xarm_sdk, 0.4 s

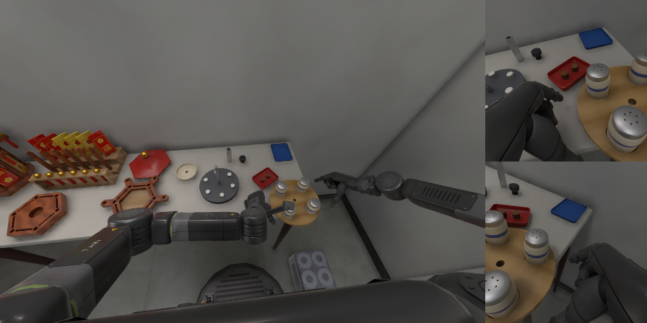R 383 -372 34, -7 42 -90, 99 17 0, 71, tips 15 -12 123, 15 105 124, 6 44 74, -10 40 66, -21 39 59. L 341 -131 35, 7 -42 -91, -99 -17 0, 72, tips 15 12 123, 15 -106 124, 6 -44 75, -10 -40 66, -22 -39 60. Base. Head -6 50. Camera 72 -11 653, 63 -6 -78, -10 -99 0
right.set_servo_cartesian([383.3, -372.0, 33.9, -179.9, -25.3, 99.8])
right.set_gripper_position(630)
right.move_thumb(14.6, -11.7, 123.1)
right.move_index(15.1, 105.4, 123.8)
right.move_middle(6.3, 43.6, 74.5)
right.move_ring(-9.7, 40.2, 66.1)
right.move_little(-21.2, 39.1, 59.3)
left.set_servo_cartesian([341.1, -130.7, 34.9, -180.0, -25.0, -80.2])
left.set_gripper_position(640)
left.move_thumb(15.3, 12.4, 122.9)
left.move_index(15.0, -105.7, 123.7)
left.move_middle(6.5, -43.9, 74.5)
left.move_ring(-10.1, -40.1, 66.1)
left.move_little(-21.6, -38.7, 59.9)
base.move(0.0, 0.0, 0.0)
head.move(-5.7, 50.2)

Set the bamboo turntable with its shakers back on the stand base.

right.set_servo_cartesian([381.8, -351.9, 15.0, -179.9, -25.3, 99.8])
right.set_gripper_position(627)
right.move_thumb(14.6, -11.9, 123.3)
right.move_index(15.1, 105.9, 123.9)
right.move_middle(6.2, 43.2, 74.1)
right.move_ring(-9.8, 40.2, 65.5)
right.move_little(-20.4, 38.4, 58.6)
left.set_servo_cartesian([347.2, -152.7, 16.0, -180.0, -25.0, -80.1])
left.move_thumb(15.1, 12.0, 123.3)
left.move_index(15.3, -105.0, 123.9)
left.move_middle(6.5, -43.9, 74.6)
left.move_little(-21.3, -38.7, 60.0)
head.move(-5.7, 50.1)
